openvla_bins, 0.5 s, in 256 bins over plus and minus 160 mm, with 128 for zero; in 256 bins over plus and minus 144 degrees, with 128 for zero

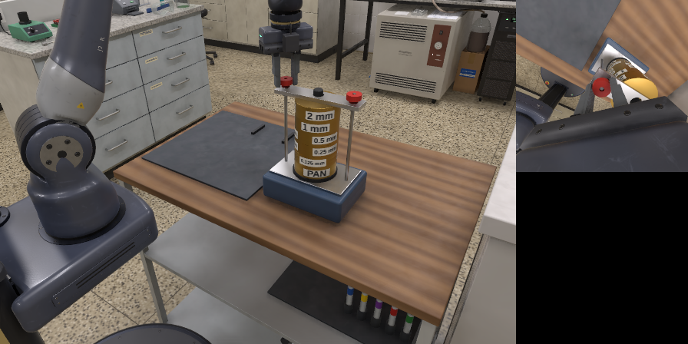R 65 -213 917, 4 83 55, 97 -17 19, 30. Base. Camera 628, -4 -83 -55

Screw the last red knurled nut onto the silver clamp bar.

127 128 128 130 165 152 105 128 128 128
